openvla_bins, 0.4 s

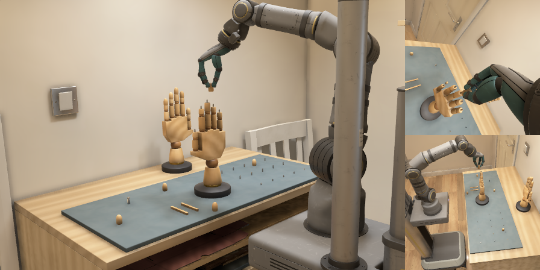R 21 -145 1304, 3 98 21, -91 -6 40, 5, tips 13 28 104, 20 43 105, 5 48 106. Base. Camera 474, -3 -98 -21

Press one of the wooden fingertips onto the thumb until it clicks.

104 174 126 128 146 133 0 128 128 128 128 128 128 128 128 128 128 128 128
